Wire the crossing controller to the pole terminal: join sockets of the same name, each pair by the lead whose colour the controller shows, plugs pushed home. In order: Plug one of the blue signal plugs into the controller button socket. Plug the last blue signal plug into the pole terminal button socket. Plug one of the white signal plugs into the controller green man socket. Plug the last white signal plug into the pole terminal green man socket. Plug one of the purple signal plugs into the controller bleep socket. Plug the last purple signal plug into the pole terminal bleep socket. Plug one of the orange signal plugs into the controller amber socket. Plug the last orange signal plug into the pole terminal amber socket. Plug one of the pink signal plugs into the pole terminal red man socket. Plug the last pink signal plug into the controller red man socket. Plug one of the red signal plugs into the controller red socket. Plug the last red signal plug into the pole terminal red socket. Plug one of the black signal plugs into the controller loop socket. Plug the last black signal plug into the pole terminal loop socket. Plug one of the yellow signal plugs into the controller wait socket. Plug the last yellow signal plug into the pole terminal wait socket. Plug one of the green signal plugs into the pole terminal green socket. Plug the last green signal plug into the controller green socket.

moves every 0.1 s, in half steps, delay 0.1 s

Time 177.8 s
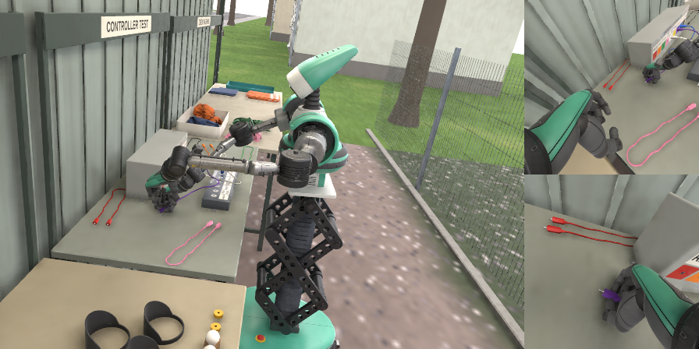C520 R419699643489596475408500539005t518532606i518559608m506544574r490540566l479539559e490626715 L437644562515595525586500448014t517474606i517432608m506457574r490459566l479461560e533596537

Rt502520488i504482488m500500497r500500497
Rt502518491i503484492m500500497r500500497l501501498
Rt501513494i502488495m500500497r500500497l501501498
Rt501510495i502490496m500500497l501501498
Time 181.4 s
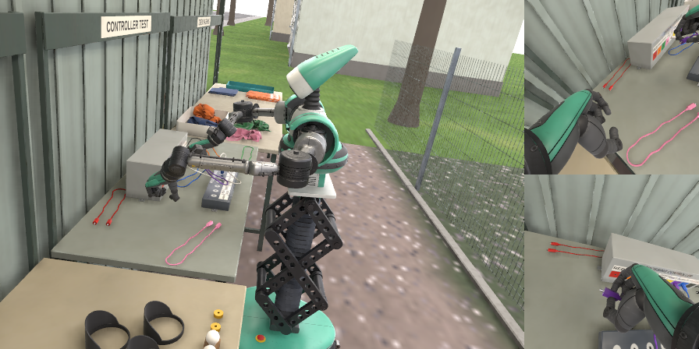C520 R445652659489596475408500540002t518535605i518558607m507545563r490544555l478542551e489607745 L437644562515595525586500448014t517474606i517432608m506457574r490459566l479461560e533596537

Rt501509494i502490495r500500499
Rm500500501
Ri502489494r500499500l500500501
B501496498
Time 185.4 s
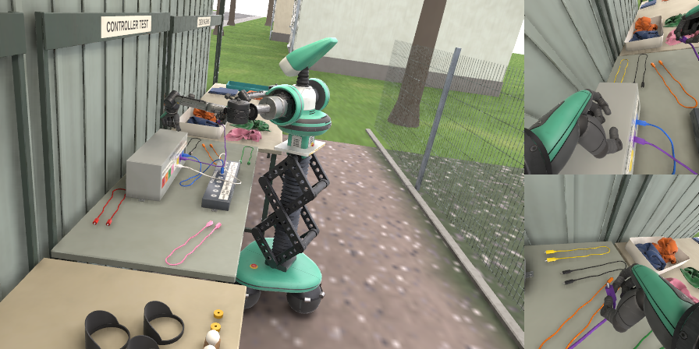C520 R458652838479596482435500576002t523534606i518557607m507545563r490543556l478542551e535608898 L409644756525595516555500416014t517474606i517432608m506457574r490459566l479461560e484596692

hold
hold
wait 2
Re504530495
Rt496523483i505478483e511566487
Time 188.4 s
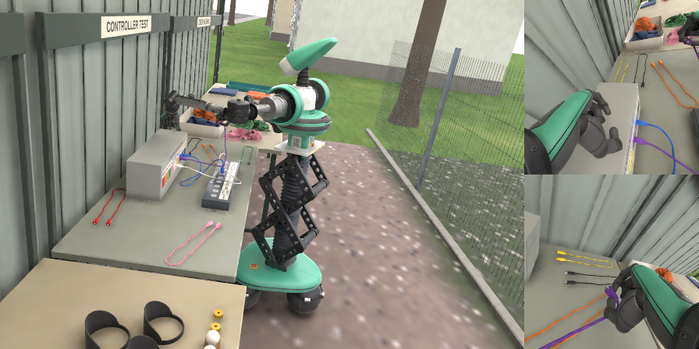C520 R459651832472596504419474553001t517535606i519558608m507545563r490543556l478542551e545648875 L409644756525595516555500416014t517474606i517432608m506457574r490459566l479461560e484596692

R513500451540464513500t501521484i505476481
R514502448540462513500
R515504447540462513500
R517504446540464513500t506519487
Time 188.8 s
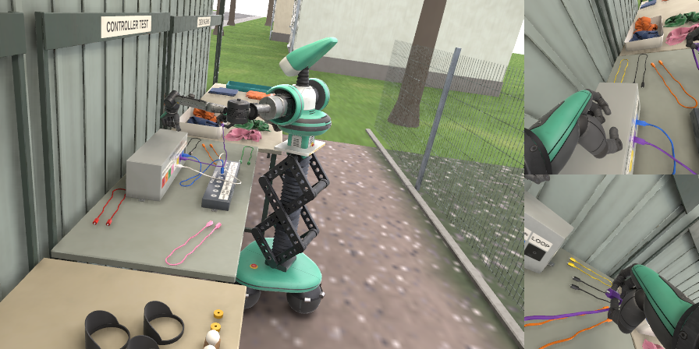C520 R461651823460589523413455521000t510537604i519558608m507545563r490543556l478542551e544647877 L409644756525595516555500416014t517474606i517432608m506457574r490459566l479461560e484596692

R518504443540464513500
R519504441539464511500t508517489i504479484m500500499
R517506442538464512500t507513492i503482487m500501498r500501499e479480504
R516506444538464512500t507509495i502486491r499501498l500500499
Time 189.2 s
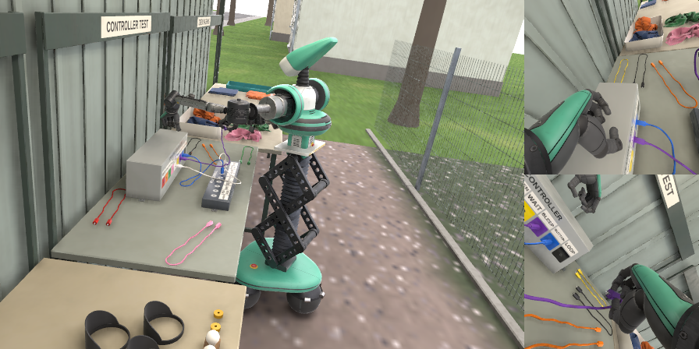C520 R465652810443574536418446480000t509537604i519557608m507545562r490543556l478542551e540643878 L409644756525595516555500416014t517474606i517432608m506457574r490459566l479461560e484596692

R517508446540464513500t507507496i502488492
R517508446540466513500t507510494i502485490r499500500
R515508447538466512500t506507496i502488493
R516508449538464512500m500500501r500500501l501500501
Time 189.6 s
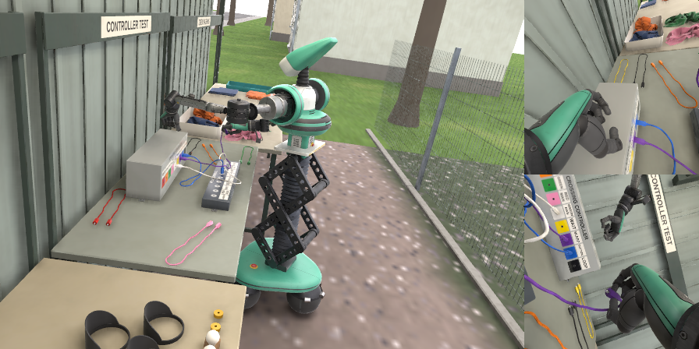C520 R467653799427557539432450446001t513536605i521558608m507546561r489544555l478542550e536639878 L409644756525595516555500416014t517474606i517432608m506457574r490459566l479461560e484596692

R516508453539464511500t504509495e475470504
R514510457540464513500t504512493i496488492m500499501e475466504
R511510461539464514500t505514492i496487491e478466505
R511510465538466512500t505512493i496488492e479464507
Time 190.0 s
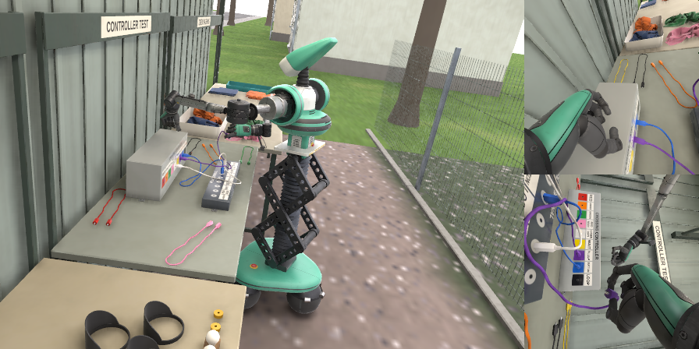C520 R469654791415541534451463421000t513536605i525557608m507545562r489544556l478542551e532635878 L409644756525595516555500416014t517474606i517432608m506457574r490459566l479461560e484596692

R511512469539466511500t506514492i499484489
R510512475538466512500t505510494i503486491
R507518478534468509500t504509495i503487492
R507522483529474508500e497484506
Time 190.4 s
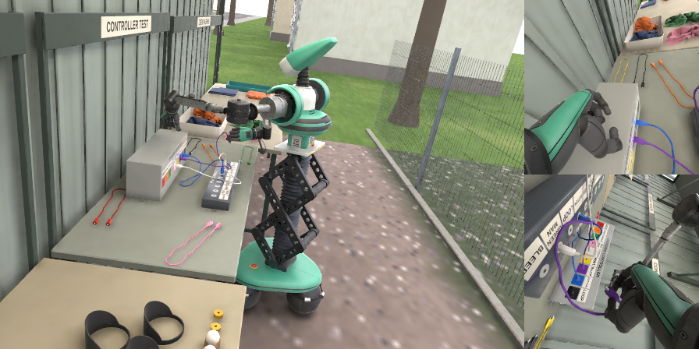C520 R471656784405525521475484405002t517535605i518558608m507545562r490544556l478542551e528627879 L409644756525595516555500416014t517474606i517432608m506457574r490459566l479461560e484596692

R505526488516486505500t502510495e511516503
R502526495t501509495i503488493e521536502
R500518500500498500500e519528502
R500506500
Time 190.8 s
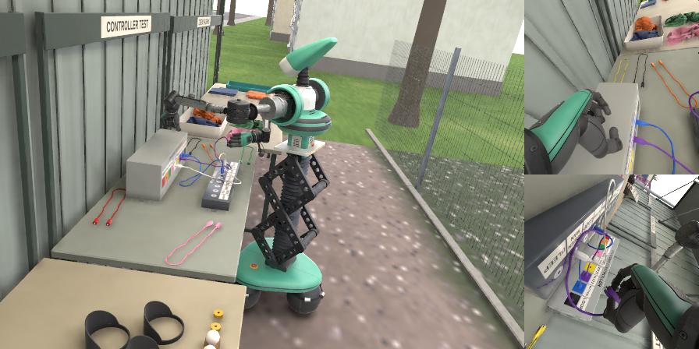C520 R472661782403520514484493401002t517535605i525557608m507545562r490544556l478542551e530630880 L409644756525595516555500416014t517474606i517432608m506457574r490459566l479461560e484596692

Rt502509496
hold
hold
Rt504509495
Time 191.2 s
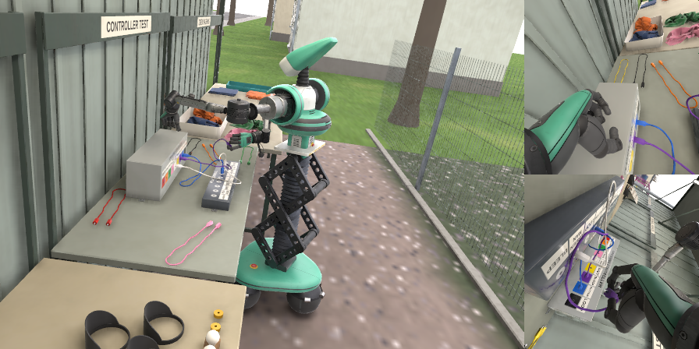C520 R472661782403520514485493401001t516535606i526557607m507545562r490544556l478542551e531630880 L409644756525595516555500416014t517474606i517432608m506457574r490459566l479461560e484596692

Rt504507497i494492495
Rt504505497i494493495
Rt504504498i496494496
Rt502503498i500495497
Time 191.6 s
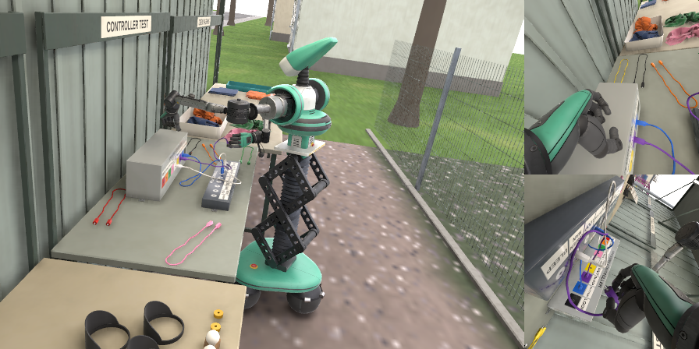C520 R472661782403520514485493401003t519534606i519558608m507545562r490544556l478542551e531630880 L409644756525595516555500416014t517474606i517432608m506457574r490459566l479461560e484596692

Rt500502498i500496498
hold
Rt499502499i500496499m500500501
Rt499503498i501495498m500500502r500499501l500499501
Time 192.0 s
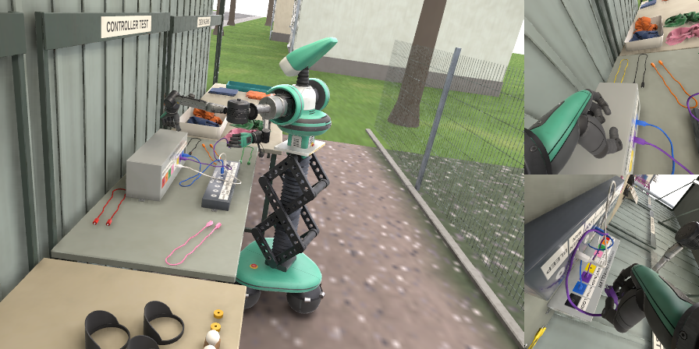C520 R472661781403520514485493401003t520534606i518559607m507545562r489544556l478542551e531630880 L409644756525595516555500416014t517474606i517432608m506457574r490459566l479461560e484596692

Rt500507496i502492496r500499502l501499502
Rt500511494i502489494r500499501l501499501
Rm500500499
Rt501512494i502488494r500500499
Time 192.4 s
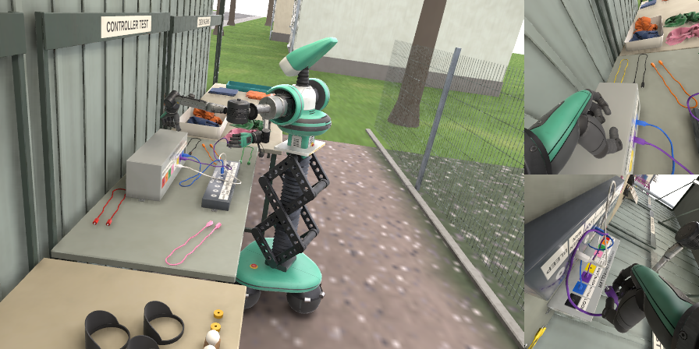C520 R472661781403520514485493401003t519534606i518558607m507545564r490543557l478541552e531630880 L409644756525595516555500416014t517474606i517432608m506457574r490459566l479461560e484596692

Rl500501499
Rr500501499
hold
hold
R498510501504500498500
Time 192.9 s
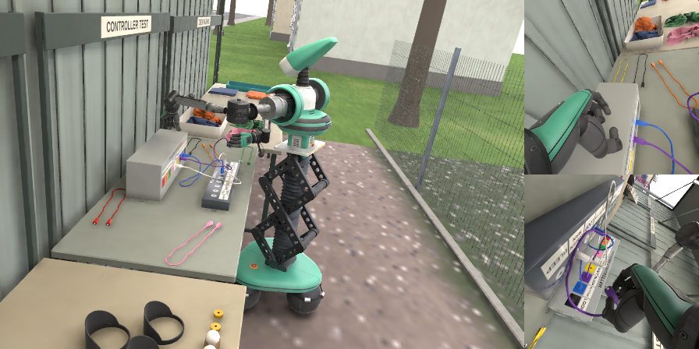C520 R472661781403520514485493401003t519534606i518558608m507545563r490543556l478542551e531630880 L409644756525595516555500416014t517474606i517432608m506457574r490459566l479461560e484596692

R494522501507500496500
R489534501513498495500
R488544502517496494500
R486550503519494493500e496504493
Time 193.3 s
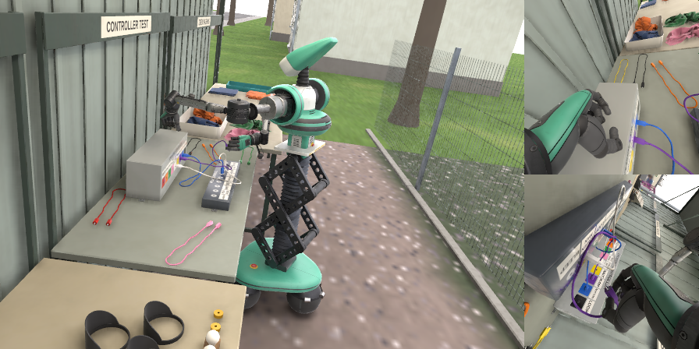C520 R470667782403522514485500401003t519534606i518558608m507545563r490543556l478542551e530630879 L409644756525595516555500416014t517474606i517432608m506457574r490459566l479461560e484596692

R486550503519496493500e503514492
R489542501515496494500e503512492
R491532500509498495500
R496526500505498497500
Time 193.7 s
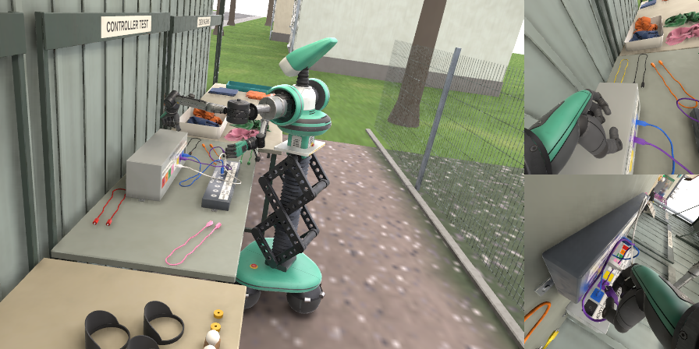C520 R467676782404524514489512401003t519534606i518558608m507545563r490543556l478542551e530632878 L409644756525595516555500416014t517474606i517432608m506457574r490459566l479461560e484596692

R500520500
R500510500
R500504500t500513493i503487493
Rt500516492i503485491
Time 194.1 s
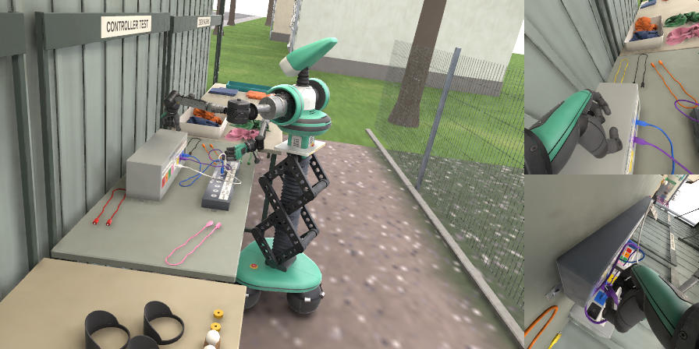C520 R467680782404525514489514402003t519534606i518558608m507545563r490543556l478542551e530633877 L409644756525595516555500416014t517474606i517432608m506457574r490459566l479461560e484596692

Rt501518490i504483489
Rt501516492i503485491
Rt501518490i504483489
Rt502522487i505480486
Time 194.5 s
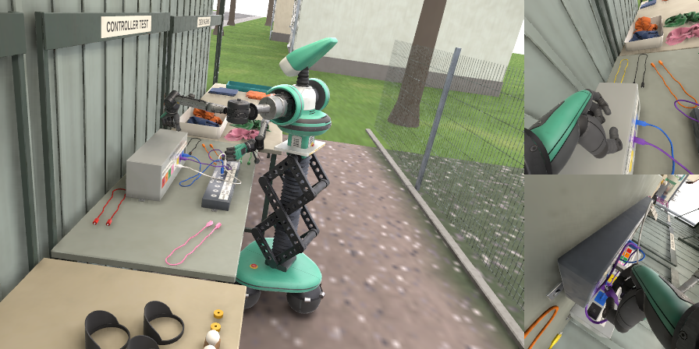C520 R467680782404525514489514402002t519534606i519557608m507545563r490543556l478542551e530633877 L409644756525595516555500416014t517474606i517432608m506457574r490459566l479461560e484596692

R499504498t502524484i505478483
R497508499498502501500t501520488i504481487m500501499r500500499
R497512499496502500500t501519489i504482488
R496512497t502521487i505480486
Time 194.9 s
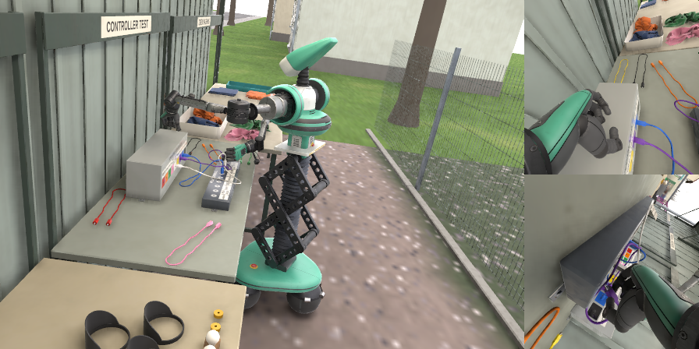C520 R467681782404525514489512401003t519534606i519558608m507546562r490543556l478542551e531634877 L409644756525595516555500416014t517474606i517432608m506457574r490459566l479461560e484596692

R498510496498502501500t502523485i505478483
R498508496t502524483i505477482m500499500
R501506497i506477482
R504504498t502524484
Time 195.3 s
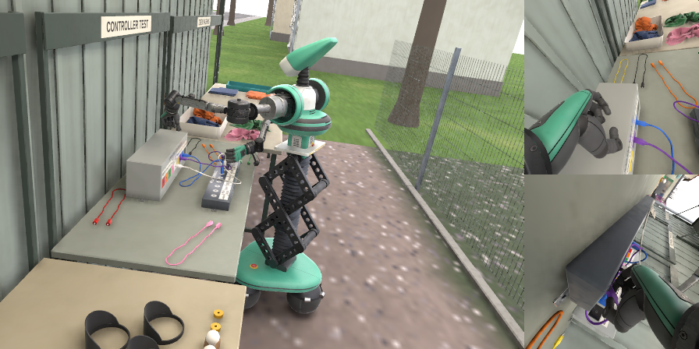C520 R467682782404525514489511401002t519534606i518558608m507545562r490543556l478542551e532635876 L409644756525595516555500416014t517474606i517432608m506457574r490459566l479461560e484596692

R507502496
R512500496e509512500
R513500495e516518501
R515500494e516518501
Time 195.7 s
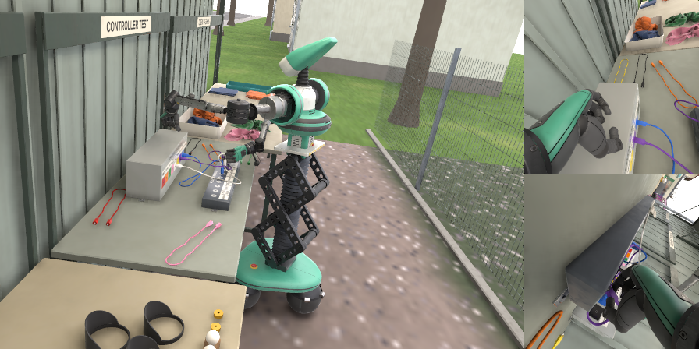C520 R468682782404525514488511401002t518535606i518558608m507545562r490543556l478542551e533637876 L409644756525595516555500416014t517474606i517432608m506457574r490459566l479461560e484596692

R516500496e512512501
R517502498
R517502498
R519504497
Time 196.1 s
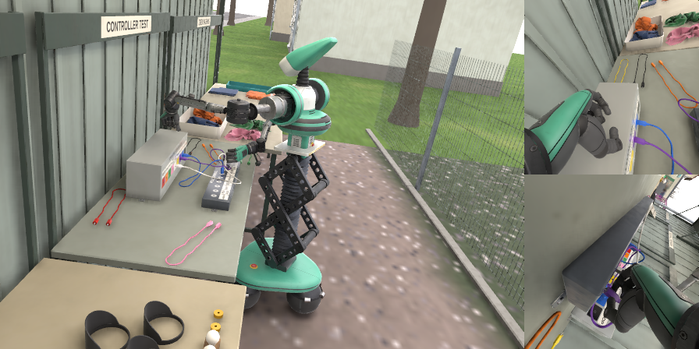C520 R469681782404524515488511401001t517535606i518558609m507545562r490543556l478542551e534638877 L409644756525595516555500416014t517474606i517432608m506457574r490459566l479461560e484596692

hold
hold
Rt503522486i506476480
hold
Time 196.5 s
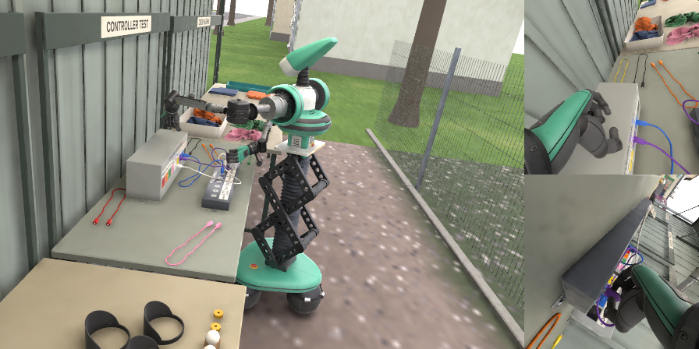C520 R471682781404524514488511401001t518536605i518558609m507545562r490543556l478542551e535639876 L409644756525595516555500416014t517474606i517432608m506457574r490459566l479461560e484596692

hold
hold
R505502502
hold
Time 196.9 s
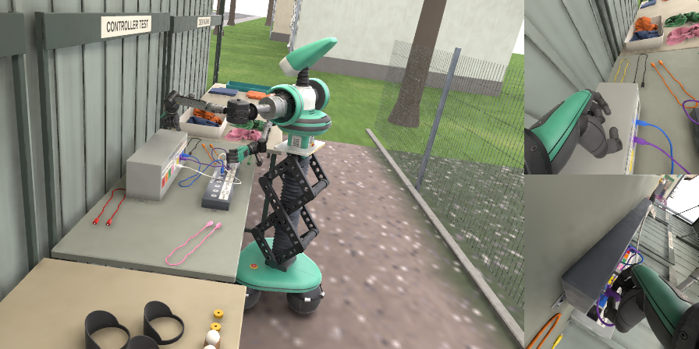C520 R471682781404524514488511401001t518536605i518558609m507545562r490543556l478542551e535639876 L409644756525595516555500416014t517474606i517432608m506457574r490459566l479461560e484596692

hold
hold
hold
hold
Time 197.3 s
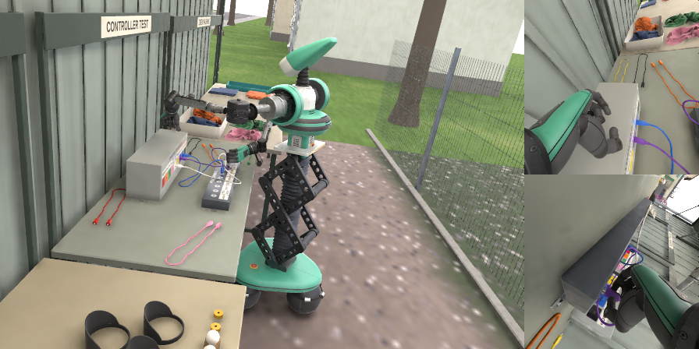C520 R470681781404524514488511401001t518536605i518558609m507545562r490543556l478542551e535639876 L409644756525595516555500416014t517474606i517432608m506457574r490459566l479461560e484596692

hold
hold
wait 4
Rt503522487i506476479
hold
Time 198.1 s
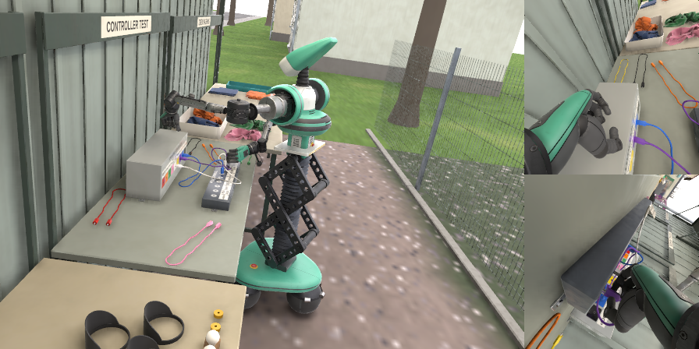C520 R470681781404524514488511401001t518536605i518558609m507545562r490543556l478542551e535639876 L409644756525595516555500416014t517474606i517432608m506457574r490459566l479461560e484596692

hold
hold
hold
hold
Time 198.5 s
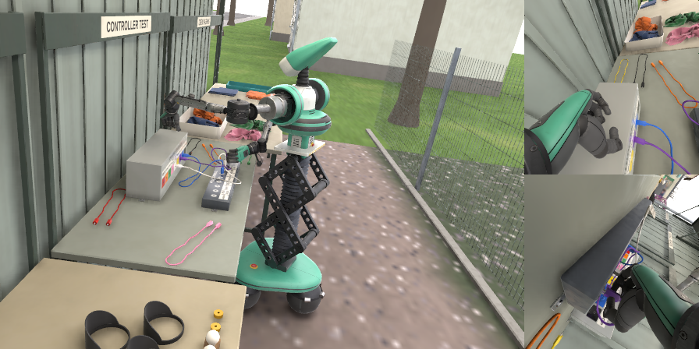C520 R471681781404525514488511401001t518535606i518558608m507545562r490543556l478542551e535639876 L409644756525595516555500416014t517474606i517432608m506457574r490459566l479461560e484596692

hold
hold
hold
hold
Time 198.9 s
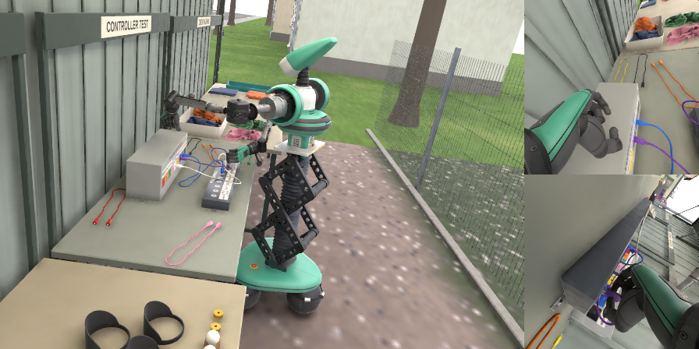C520 R471681781404525514488511401001t519535606i518558608m507545562r490543556l478542551e535639876 L409644756525595516555500416014t517474606i517432608m506457574r490459566l479461560e484596692

hold
hold
hold
hold
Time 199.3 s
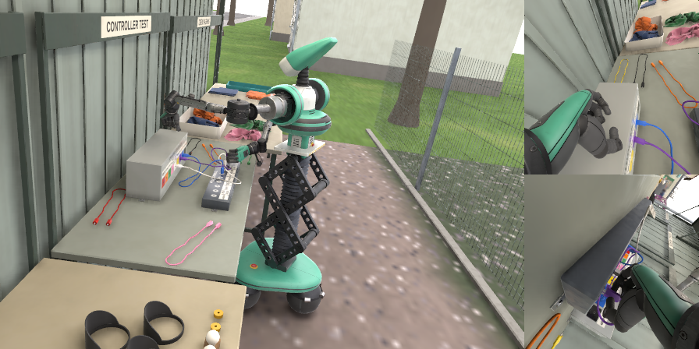C520 R471681781404525514488511401001t519535606i518557607m507545562r490543556l478542551e535639876 L409644756525595516555500416014t517474606i517432608m506457574r490459566l479461560e484596692

hold
hold
hold
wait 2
Rt502523485i506477482
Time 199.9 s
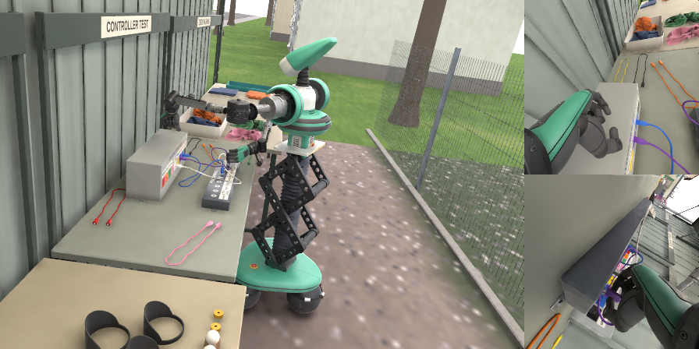C520 R471681781404525514488511401001t519535606i519557607m507545562r490543556l478542551e535639876 L409644756525595516555500416014t517474606i517432608m506457574r490459566l479461560e484596692

hold
hold
R502506504
R500510504
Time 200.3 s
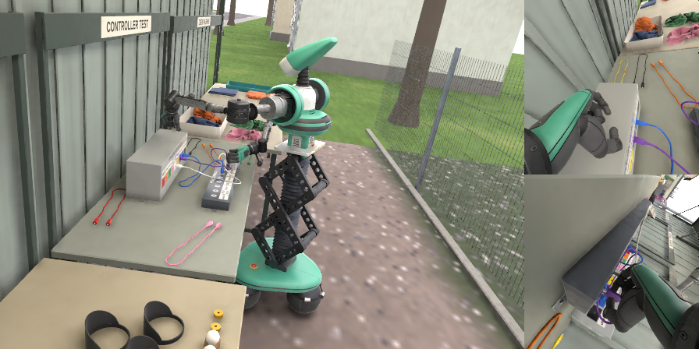C520 R471682781404525514488511401001t519535606i519557607m507545562r490543556l478542551e535639877 L409644756525595516555500416014t517474606i517432608m506457574r490459566l479461560e484596692

R500514504
R501520506
R502524508
R504528512t504523484i505477484
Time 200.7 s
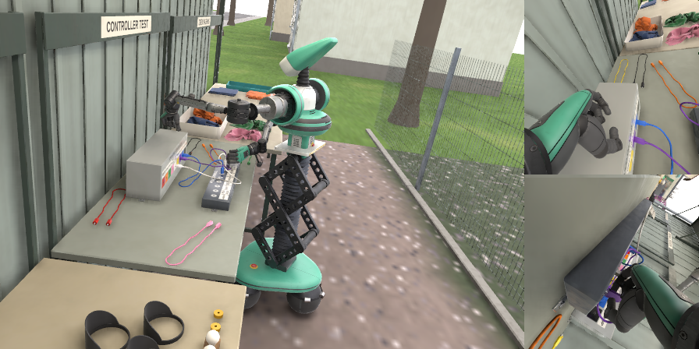C520 R471682781404524514488511401001t516535606i518558607m507545562r490543556l478542551e535639876 L409644756525595516555500416014t517474606i517432608m506457574r490459566l479461560e484596692

R504530512
R503530514
hold
hold
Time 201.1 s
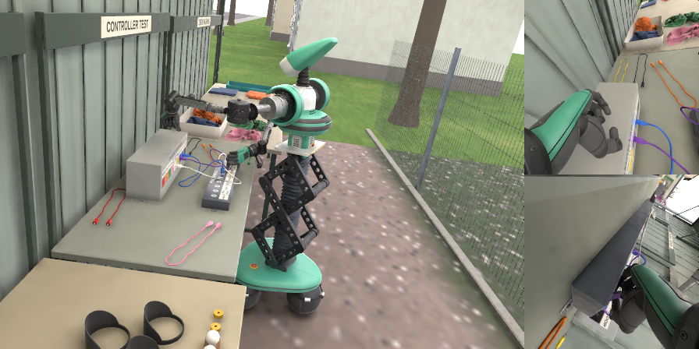C520 R471685782404525514488511401000t507538603i519556607m507545562r490543556l478542551e536640876 L409644756525595516555500416014t517474606i517432608m506457574r490459566l479461560e484596692

hold
hold
hold
hold
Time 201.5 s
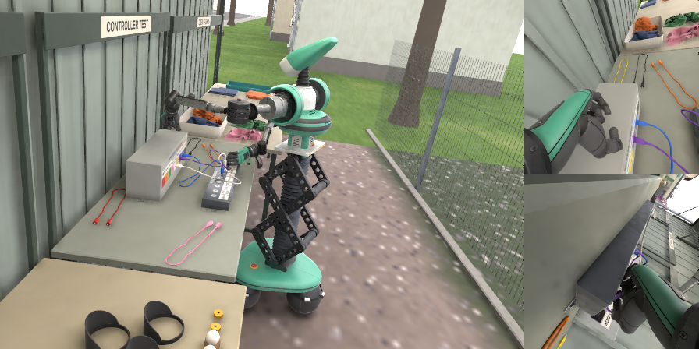C520 R471685782404525514488511401000t506538603i519556607m507545562r490543556l478542551e537640877 L409644756525595516555500416014t517474606i517432608m506457574r490459566l479461560e484596692

hold
hold
hold
hold
hold
hold
hold
Rt516520487
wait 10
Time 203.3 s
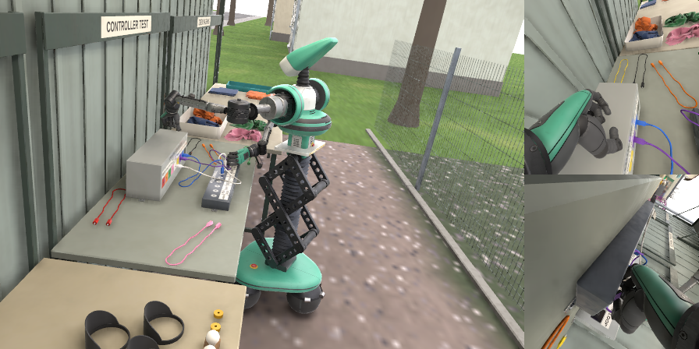C520 R471685782404525514488511401000t506538603i519556608m507545562r490543556l478542551e537640877 L409644756525595516555500416014t517474606i517432608m506457574r490459566l479461560e484596692

Rt517521486
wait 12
R500502500t518520487i504480485
R500496500t518516490i503484488
R499492498t518514493i503486491
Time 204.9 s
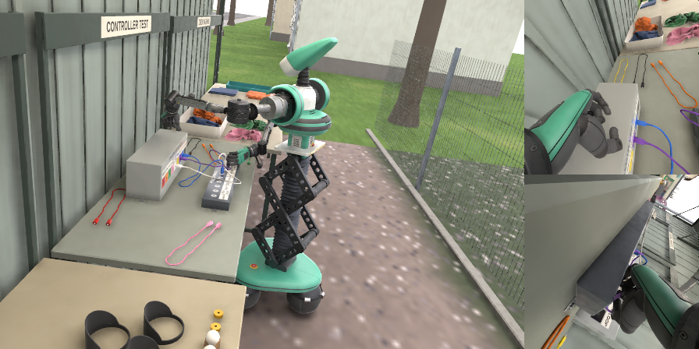C520 R471685782404525514488512401000t507538604i519556608m507545562r490543556l478542551e536640877 L409644756525595516555500416014t517474606i517432608m506457574r490459566l479461560e484596692

R499492498t516512494i502487492
R499492498t512511494i502488492
R499492498t509511494i502489493
R501492497t506510494
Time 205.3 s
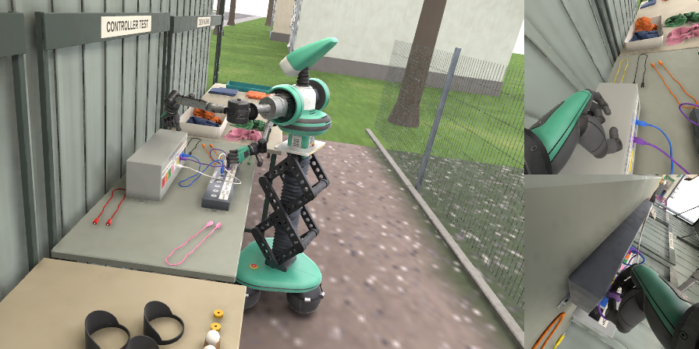C520 R471683782404525514488512401001t516535606i520558609m507545562r490543556l478542551e536639877 L409644756525595516555500416014t517474606i517432608m506457574r490459566l479461560e484596692

R501490497t504510495
R499486498t500507497i502491496
R499484498t498504499i501494497e491490500
R499484498t497503499i501495498
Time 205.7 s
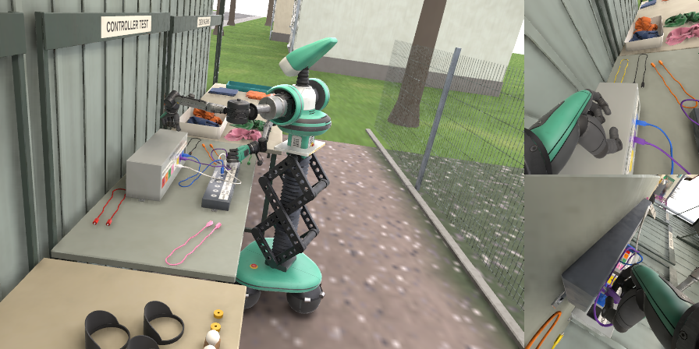C520 R471680782404525514488512401003t520534606i518558609m507545562r490543556l478542551e535638877 L409644756525595516555500416014t517474606i517432608m506457574r490459566l479461560e484596692

R500486500i501495497m500500501
R500486500
R500482500t499504498r500500501
R499468498
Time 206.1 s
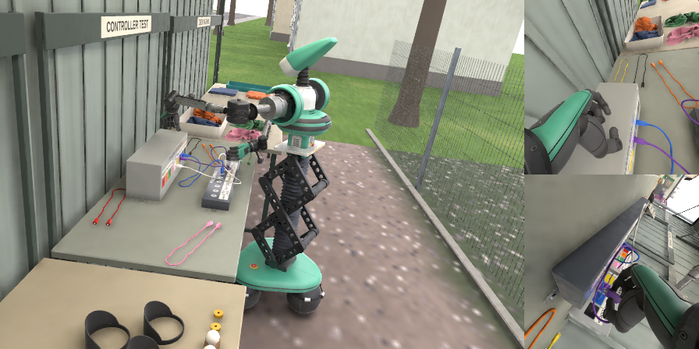C520 R471678781404525514488512401003t518534606i518558609m507545563r490543556l478542551e534637878 L409644756525595516555500416014t517474606i517432608m506457574r490459566l479461560e484596692

R500454500
R500442500
R500442500e483470506
R500452500e484472504
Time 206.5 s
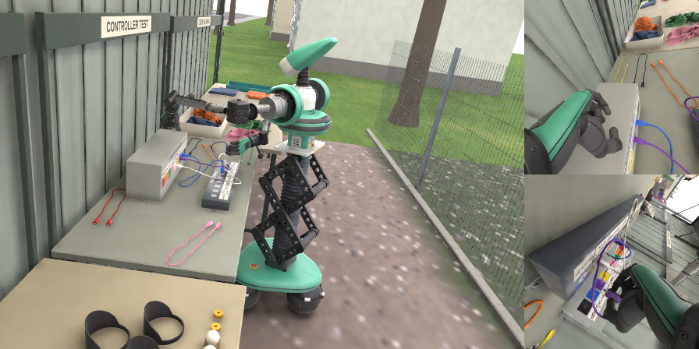C520 R471669781404525514488512401003t517534606i518558608m507545563r490543556l478542551e532634879 L409644756525595516555500416014t517474606i517432608m506457574r490459566l479461560e484596692

R500466500
R500482500
R500492500
hold
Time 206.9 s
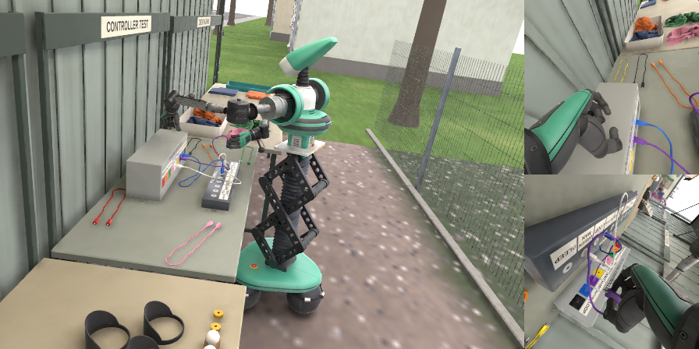C520 R471662781404525514488512401003t517534606i518558608m507545563r490543556l478542551e530629880 L409644756525595516555500416014t517474606i517432608m506457574r490459566l479461560e484596692

hold
Rt499505497i501493497m500500501l501499501
Rt498509495i502490495r500499501
Rt499512493i503487492r500499500
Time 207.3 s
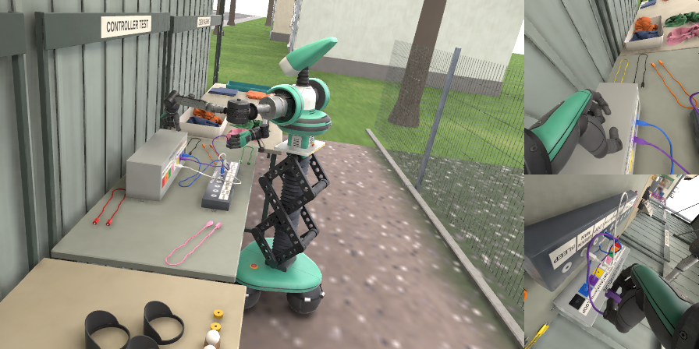C520 R471661781404525514488512401003t516534606i518558608m507545564r490543557l478541551e530629880 L409644756525595516555500416014t517474606i517432608m506457574r490459566l479461560e484596692

R500500500
Rm500500499r500501499l500501499
Ri503487493
hold
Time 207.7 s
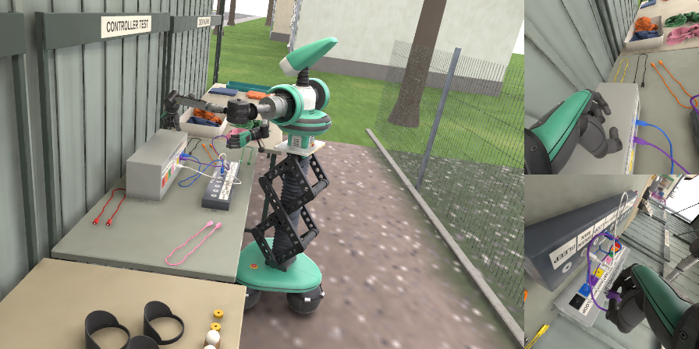C520 R471661781404525514488512401002t513535605i518558608m507545564r490543557l478541552e530629880 L409644756525595516555500416014t517474606i517432608m506457574r490459566l479461560e484596692

hold
R500508500496504500500
R498520501489508501500
R497534504480514501500t501511495
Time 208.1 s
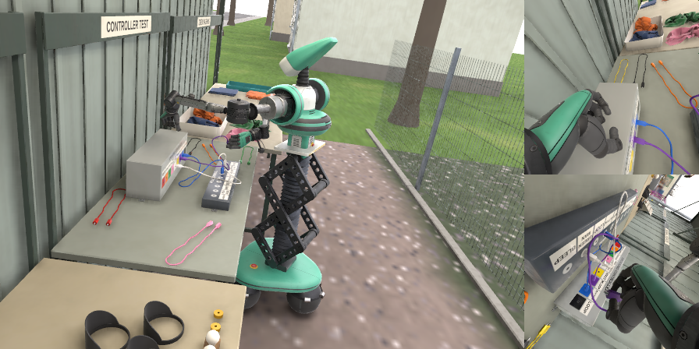C520 R471663781405525515486509401001t513535605i518558608m507545563r490543556l478542551e530630880 L409644756525595516555500416014t517474606i517432608m506457574r490459566l479461560e484596692

R497544504475520499500
R497550504473522500500t502512494i503485492
R498550501473520500500t502510495i502487493
R501544502478516500500e526538480
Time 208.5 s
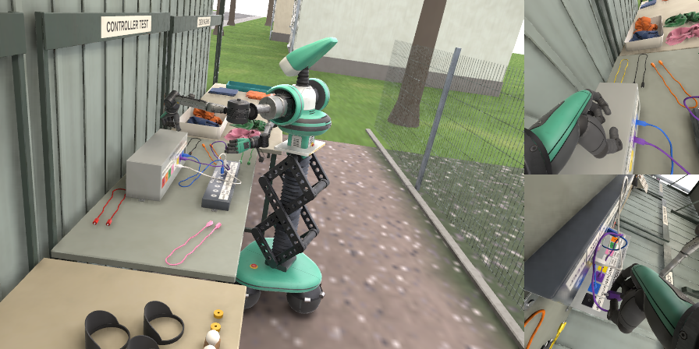C520 R470672782407529524473492404001t511535605i519557608m507545563r490543556l478542551e537641876 L409644756525595516555500416014t517474606i517432608m506457574r490459566l479461560e484596692

R501534502483512502500i500489494e516524483
R500526500489506501500t505510495i495495497
R500520500
R501512502i499490493
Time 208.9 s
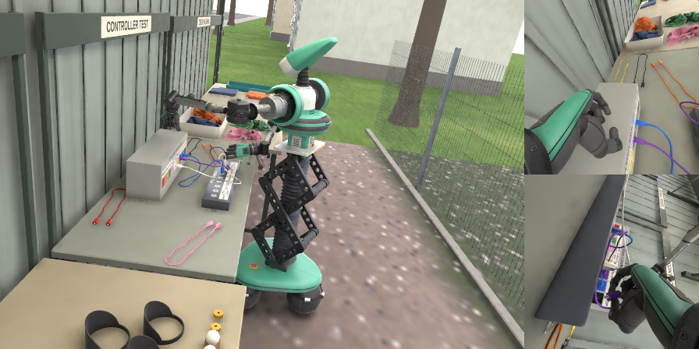C520 R470679782409531527466481408000t510537604i520558609m507545563r490543556l478542551e542648872 L409644756525595516555500416014t517474606i517432608m506457574r490459566l479461560e484596692

Rt505508496i501487492
hold
hold
R500502500496502500500i497490493
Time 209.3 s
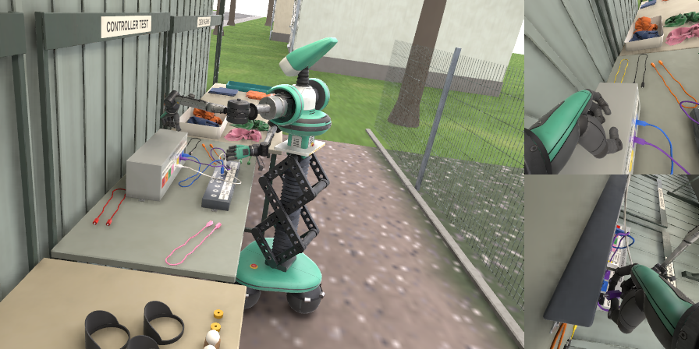C520 R470680783409531527466481408000t511537604i524556609m507545563r490543556l478542551e542648872 L409644756525595516555500416014t517474606i517432608m506457574r490459566l479461560e484596692

R502506499492504502500t504511495i497488492
R502508499488506502500m500500499r500500499
R502510499486506503500t504508496
R502510499488504502500
